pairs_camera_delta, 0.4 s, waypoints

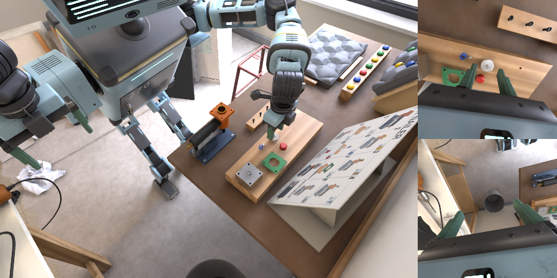R -308 12 520, 8 57 82, 70 -62 36, 110. L 222 -26 830, 7 57 82, 69 -62 37, 45. Base. Camera 768, -8 -57 -82

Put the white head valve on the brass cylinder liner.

R: position x=+0 y=+0 z=+0 | L: position x=+2 y=+16 z=+21 rotation rx=-0.1 ry=+0.0 rz=+0.0 | base forward=+0 left=+0 turn_left=+0.0
